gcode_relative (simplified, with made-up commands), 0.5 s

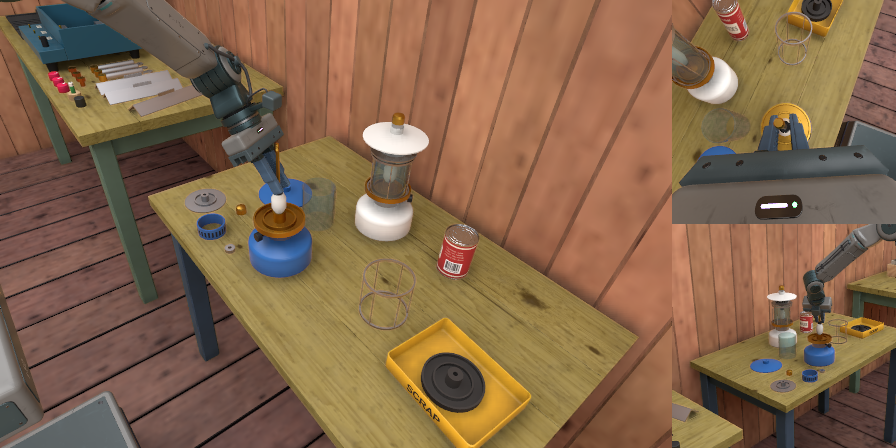R 636 -1 188, 23 -49 -84, -90 -44 1, 15. Base. Camera 257 -586 661, 52 58 -63, 77 -64 5

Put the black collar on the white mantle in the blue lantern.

G91 G1 X0.1 Y0.3 Z-1.8 A0.0 B0.0 C0.0 S32.1
